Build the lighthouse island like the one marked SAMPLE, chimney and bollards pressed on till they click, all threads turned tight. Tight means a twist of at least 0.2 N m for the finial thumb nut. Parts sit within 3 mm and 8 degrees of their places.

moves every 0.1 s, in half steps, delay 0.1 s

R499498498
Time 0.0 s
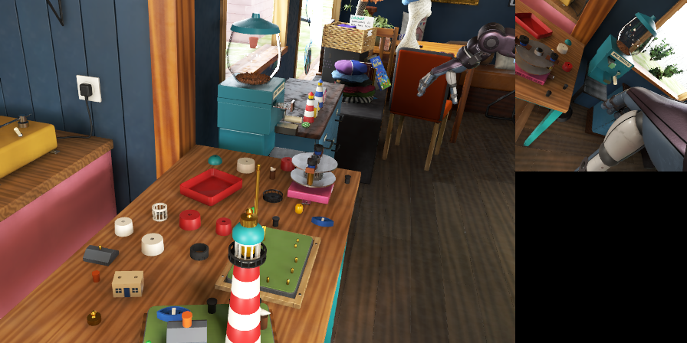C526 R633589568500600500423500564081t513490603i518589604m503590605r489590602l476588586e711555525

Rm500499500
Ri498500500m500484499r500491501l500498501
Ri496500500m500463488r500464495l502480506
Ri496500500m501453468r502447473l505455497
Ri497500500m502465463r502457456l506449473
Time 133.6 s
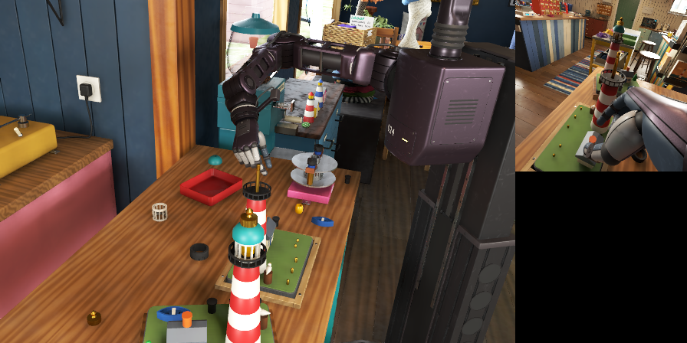C526 R512613489548587487476499403014t513519604i513557604m505536562r492534555l482533550e523564575

R530558568503460501500t499496501i499506501m500500501r500500501l500500501
R530562568502458499500m500500501
R531566565502458499500r500500501l500500501
R532568563502460499500
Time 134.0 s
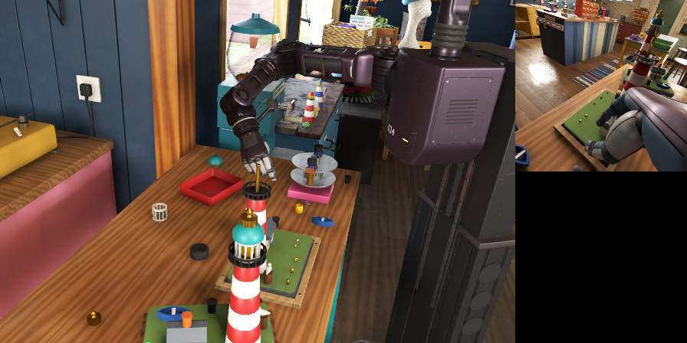C526 R517625503549587501504499400015t513520604i513558605m505537562r492534555l482533550e526570579

R536568560503460501500
R539570558503460501500e505518502
R541568551500462500500
R535556541500468500500
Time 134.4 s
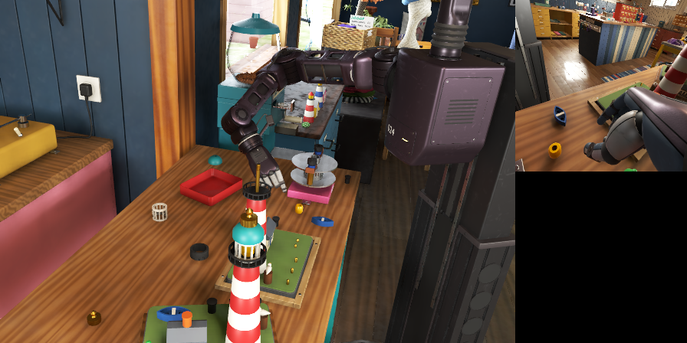C526 R524639517547587516531500405018t512518605i513560605m505537562r492534555l482533550e528576581

R529542528500476500500
R518522515501486502500
R508508504
hold
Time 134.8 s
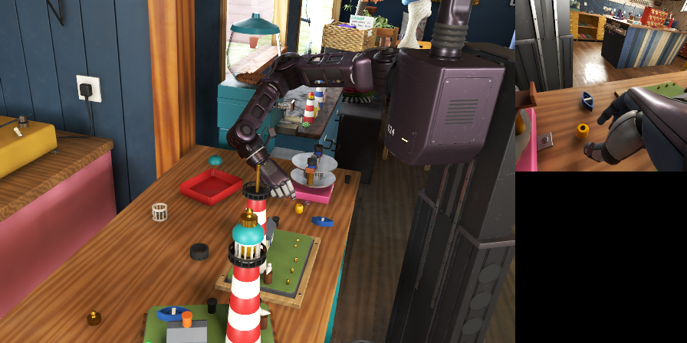C526 R529648524543587523548500412018t512518605i513560605m505537562r492534555l482533550e529579580

hold
R514510491
R525522487
R532532489
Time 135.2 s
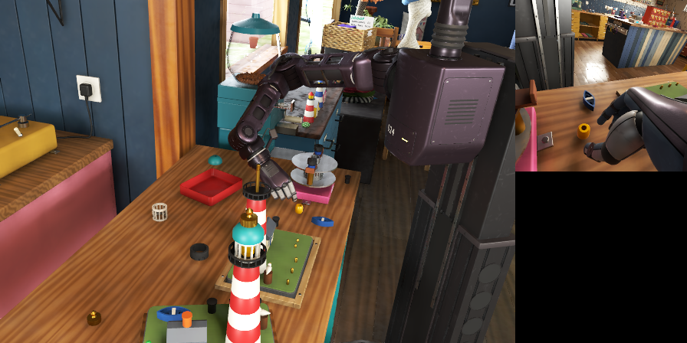C526 R531650523543587523548500412018t512518605i513560605m505537562r492534555l482533550e529580580

R530534494
R523534500
R518530504
R511518502
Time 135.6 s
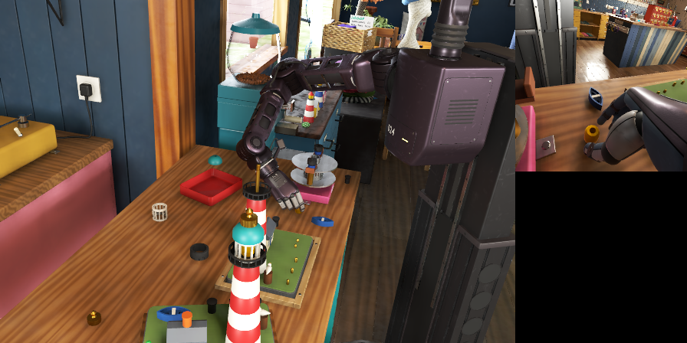C526 R536657523543587524548500412018t512518605i513560605m505537562r492534555l482533550e530584580

hold
R502500499
Rt500506500i500496500
hold
Rt500506500i500496500
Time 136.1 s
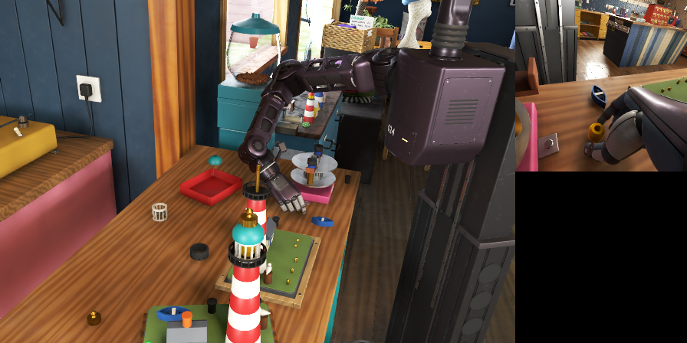C526 R537658523543587523548500412014t512521605i513559605m505537562r492534555l482533550e530584580

Rt500505500i500496500
Rt500504500i500496500
Rt500505500i500496500
Rt501504499i501496499
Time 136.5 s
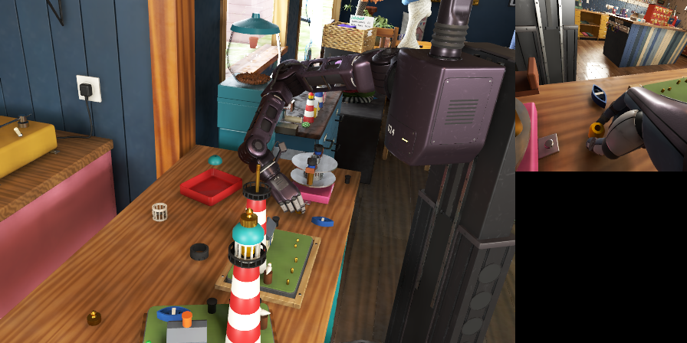C526 R537658523543587523548500412008t512525605i513555605m505537562r492534555l482533550e530584580

Rt501509497i502491497m500500498r500500498l500500498
Rt501514495i502486495m500500497l501500498
Rt501515495r500500497
R501496497t501515495i502486496m500500497l501500498
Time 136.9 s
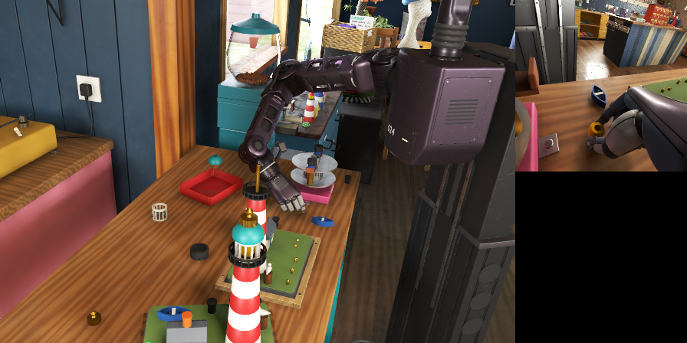C526 R537658523543587523548500412006t513527604i513554605m505537560r492534554l482533548e530584580

R501478497r500500498
R500458494500504500500m500500497r500500498l500500498
R495446487500516500500
R494442477500526500500m500500497r500500498l500500498e508470518
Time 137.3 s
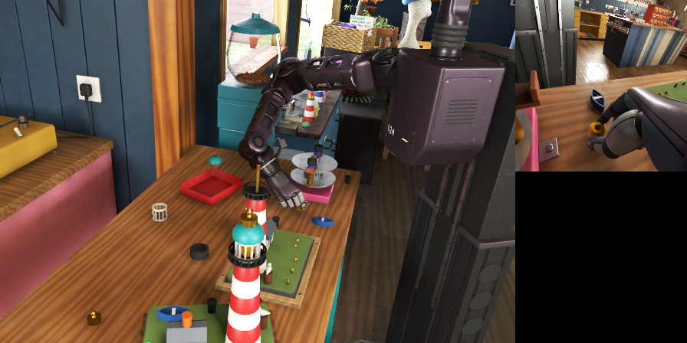C526 R537654522543587523547500412006t513527604i513554605m505537557r492534552l483533547e530582581

R489444468499534498500
R487446462499538498500m500500498r500500498l500501498
R484450461500540500500
R483450457500540500500m500501498r500501498
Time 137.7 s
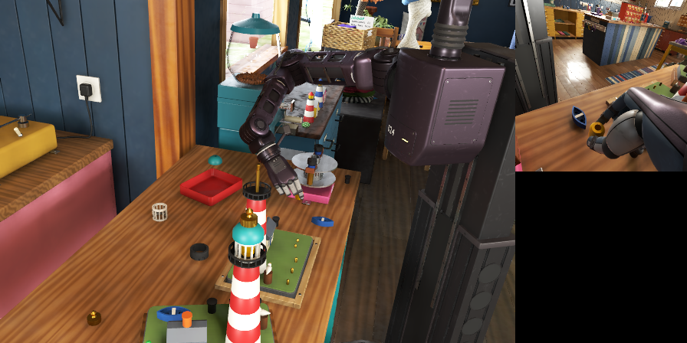C526 R535643517548587513527500404006t513527604i513554605m505537554r492534550l482533545e532577585

R480448456500540500500
R480446454500540500500
R477444451500540500500
R476444449499538498500e492470496
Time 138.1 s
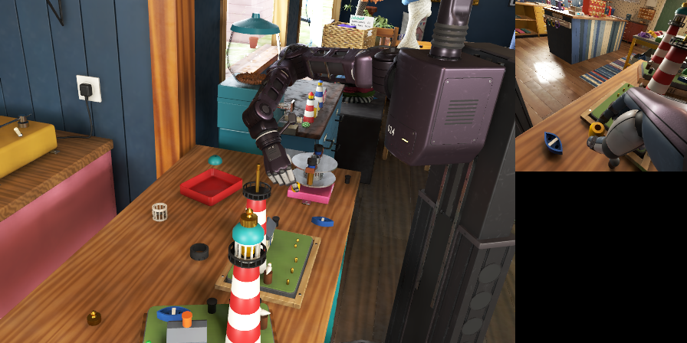C526 R531633508549587500499500400006t513527604i513554605m505538553r492535548l482534544e534573587

R475440445499538498500
R473438442500540500500
R472434438500540500500
R471432436500540500500
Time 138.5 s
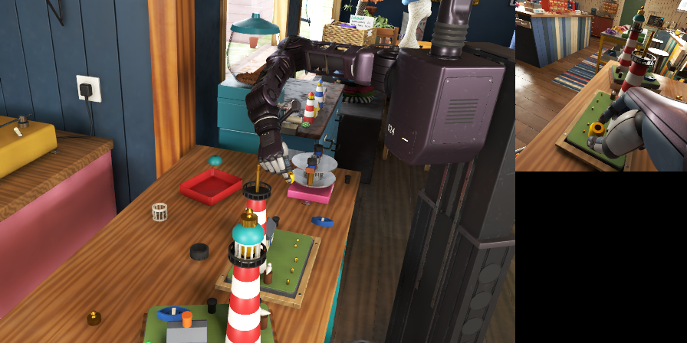C526 R525621497548587487472500404006t513527604i513554605m505538553r492535548l482534544e531567585

R468428433500540500500
R467428429500540500500
R464426426498540501500e471440453
R465426423498540501500e472434444
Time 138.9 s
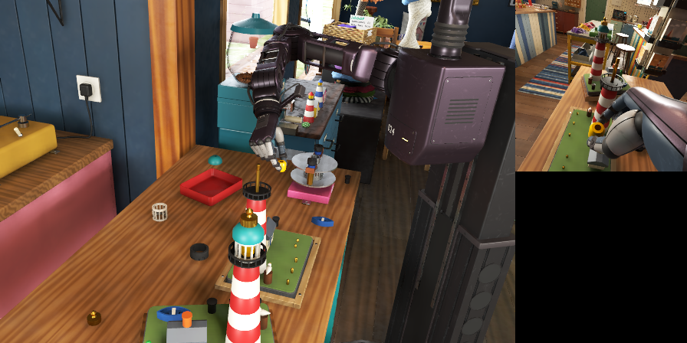C526 R518607483542587474448500415006t513527604i513554605m505538553r492535548l482534544e526558579

R464428421499540498500
R466436421499540498500
R469448422498540501500
R475460428498540501500
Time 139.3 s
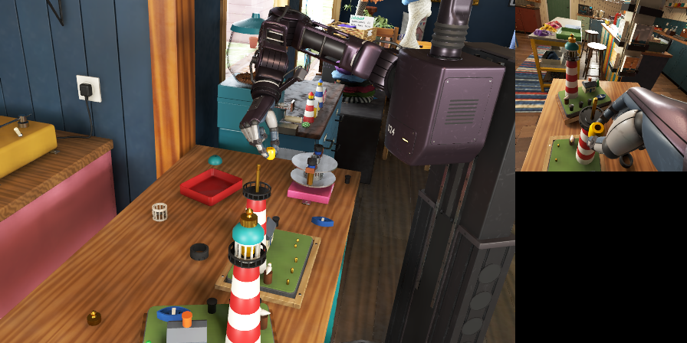C526 R510591466533587463425500434006t513527604i513554605m505538553r492535548l482534544e519543562

R482476443498534501500
R491488461500526500500
R497496478
R501500491500506500500t503514495r500501499l500501499
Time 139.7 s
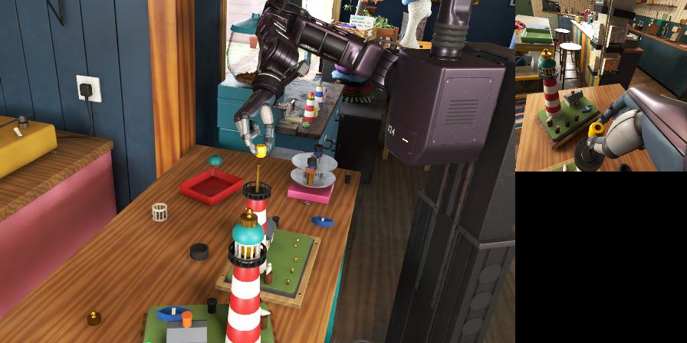C526 R506587456525587457413500450006t513527604i513554605m505538553r492535548l482534544e517541554

hold
hold
hold
hold
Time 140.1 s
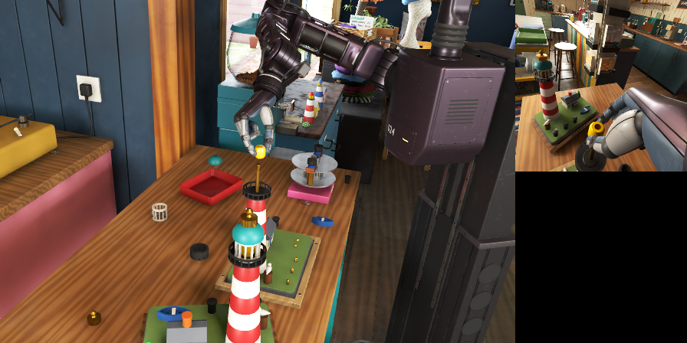C526 R506587455524587456412500452006t514527604i513554605m505538553r492535547l482535543e516541553

Rt500513496i502485495r499501500
R504500499
hold
hold
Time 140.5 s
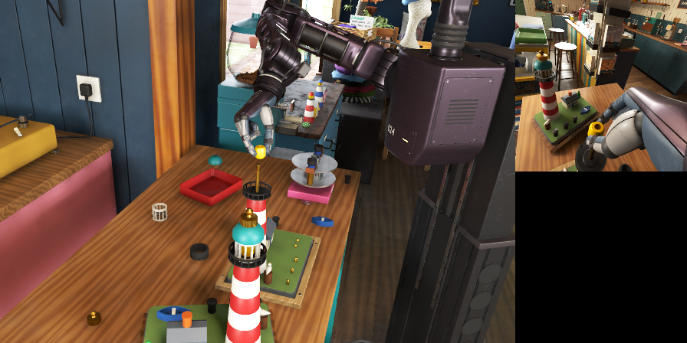C526 R506587455524587456412500452006t514527604i513554605m505538553r491536547l482535543e516541553

hold
R500508500
R498514501
R500516500
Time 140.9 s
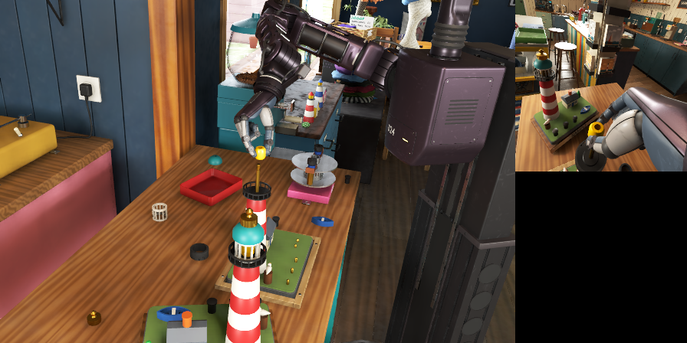C526 R506589455524587456412500452006t514527604i513554605m505538553r491536547l482535543e516542553

R501516497
R501514497
R501516497e499502496
R502528499
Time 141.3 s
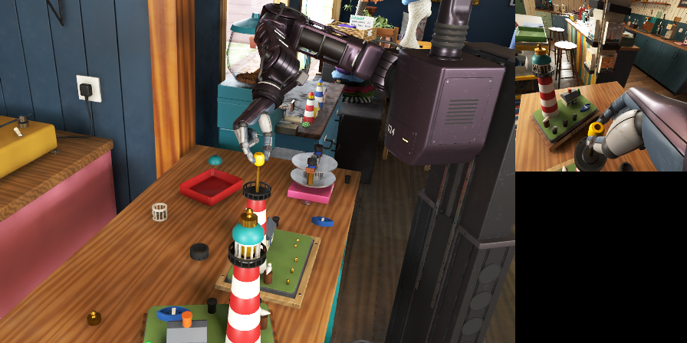C526 R506591455524587456412500452006t514527604i513554605m505538553r491536547l482535543e515543553

R504540499
R504556499
R501560497
R501550497
